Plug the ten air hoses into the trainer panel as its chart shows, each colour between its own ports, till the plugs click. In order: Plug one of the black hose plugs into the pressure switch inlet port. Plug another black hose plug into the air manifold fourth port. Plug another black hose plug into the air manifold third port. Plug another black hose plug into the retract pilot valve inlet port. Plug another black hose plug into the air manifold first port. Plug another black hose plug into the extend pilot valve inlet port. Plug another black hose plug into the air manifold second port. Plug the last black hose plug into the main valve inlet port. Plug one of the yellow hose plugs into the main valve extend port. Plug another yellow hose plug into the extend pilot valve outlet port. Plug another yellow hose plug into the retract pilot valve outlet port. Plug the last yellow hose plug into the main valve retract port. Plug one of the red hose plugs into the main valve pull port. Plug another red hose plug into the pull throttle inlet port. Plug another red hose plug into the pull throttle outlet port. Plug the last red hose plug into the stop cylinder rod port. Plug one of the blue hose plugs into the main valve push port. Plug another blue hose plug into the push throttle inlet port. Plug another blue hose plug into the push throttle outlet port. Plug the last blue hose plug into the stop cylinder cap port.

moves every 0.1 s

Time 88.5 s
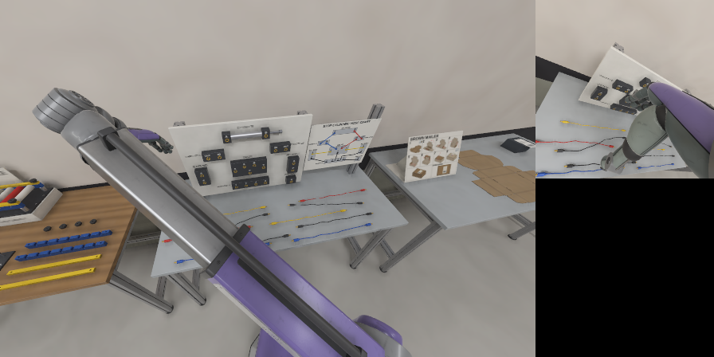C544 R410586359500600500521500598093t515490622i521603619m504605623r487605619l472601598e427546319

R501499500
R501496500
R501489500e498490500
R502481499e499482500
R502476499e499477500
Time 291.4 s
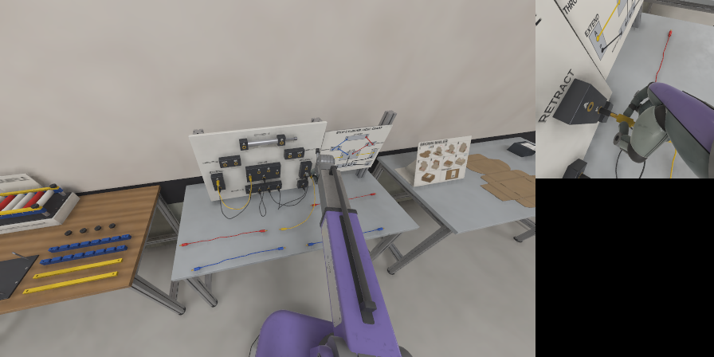C544 R565679436443573537582553520000t518536604i519559604m507533570r492529564l482531557e568627385

R499501511
R500500504t501504497i501493496m500500499l501500500
Rt501502498i500496498
Rm500500501l501500501
Rr499500500l501500502
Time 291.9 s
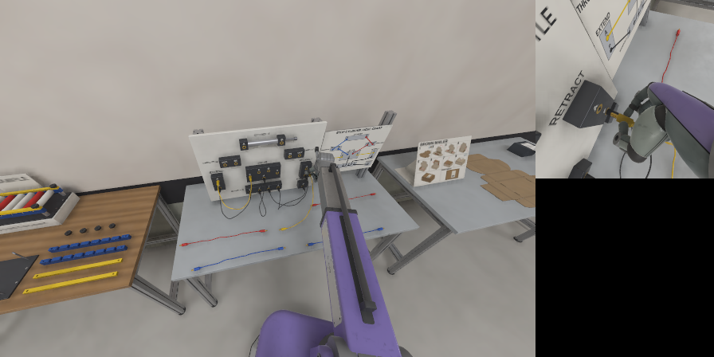C544 R564679440441572535581555523000t518536604i519559605m507533570r492529563l483531556e569628388

Ri501495497m500500502
hold
hold
hold
hold
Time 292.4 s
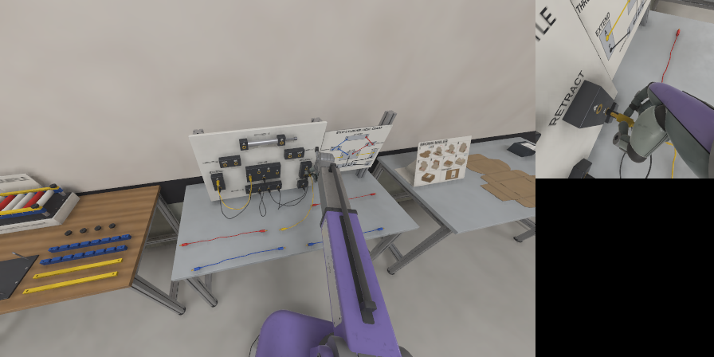C544 R564679440441572536581555523000t519536604i519560604m507533572r492529564l482531557e569628388

hold
R501499500
R500498505500498499500
R499498510500496498500
R498498511500496499500
R499499508
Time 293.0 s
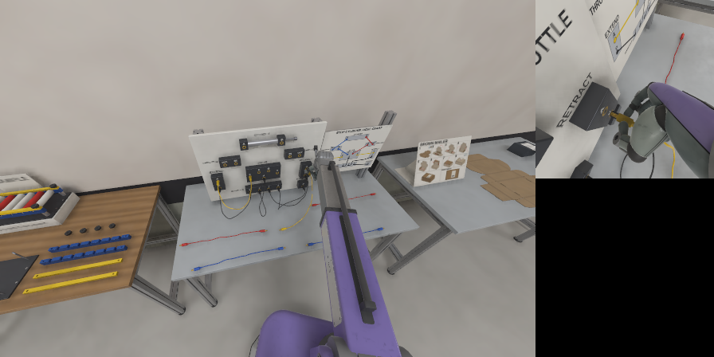C544 R564679444441573533580553526000t519536604i519560604m507533572r492529564l482531557e569628391

R499499505
R500499503
R500499503
R500498502
R500498502
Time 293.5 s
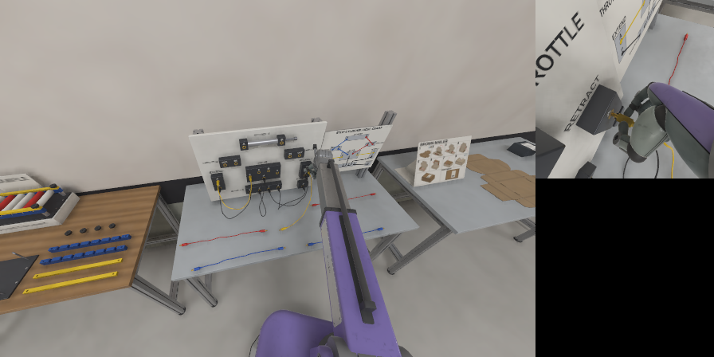C544 R563679446440573533580554526000t519536604i519560604m507533572r492529564l482531557e568628394

R500498502
R500499501
hold
Rt500503498i501493496
Rm500500499r500500499
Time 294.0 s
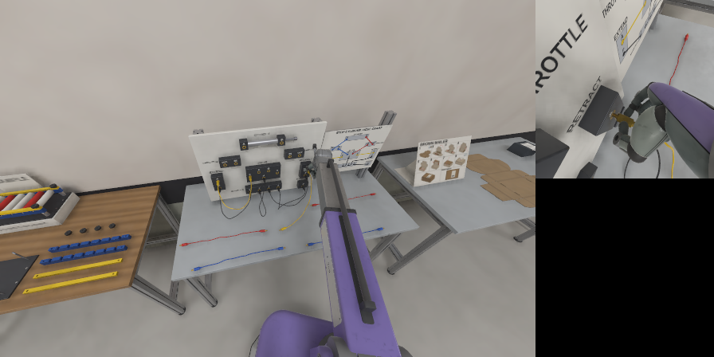C544 R563679447440573533580554526000t518536603i519560604m507533572r492529564l482531557e568628395

Rt500504497i502492495l501500500
Rt500504498
R500499500t500505497i502491495m500500499
R500499501t500507496i501490494
R499498503t501508495i502489493
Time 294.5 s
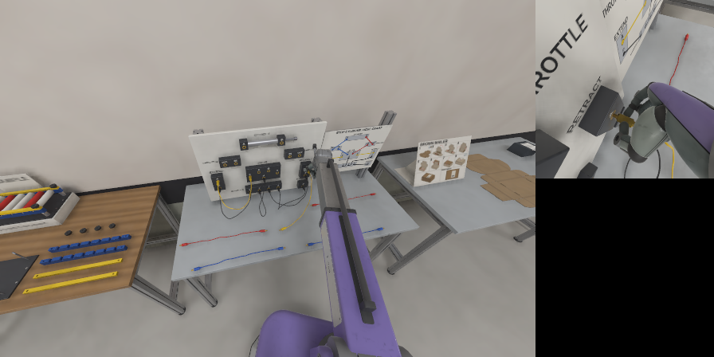C544 R563679447440573533580554526000t517536603i519559604m507533570r492529564l482531557e568628395

R498498504t502510494i503487492
R498498505t502511493i502486491
R497498505t502513492i501485491r500500498
R497499506t502514492
R497499507
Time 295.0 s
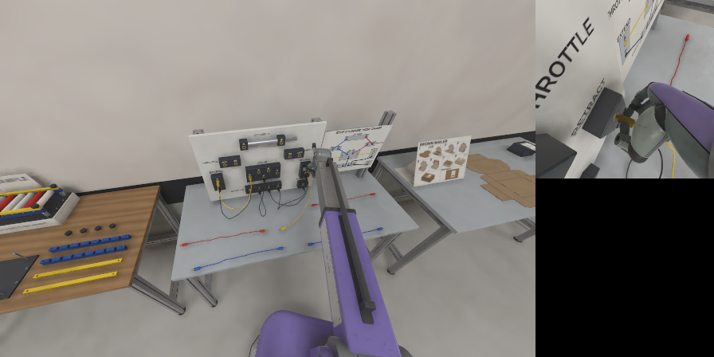C544 R563679449440573533580554526000t516536603i519558603m507533570r492529564l483531557e568628397

R497499508i503485491
R497499507
R497499506
hold
hold
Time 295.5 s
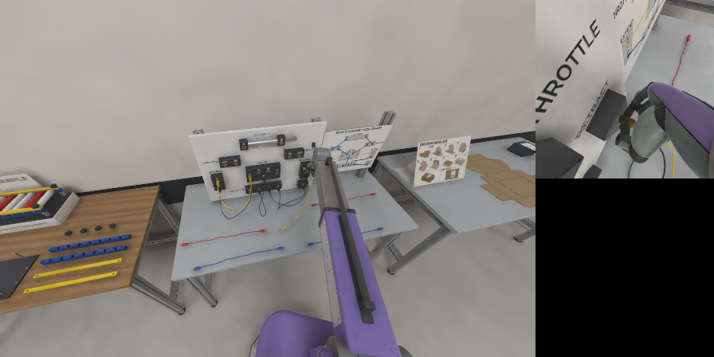C544 R562679450440573533580554526000t516537604i519558603m507533570r492529564l483531557e567628398

Rt505514491
R498499502
R499499499
R500499497
R501499496
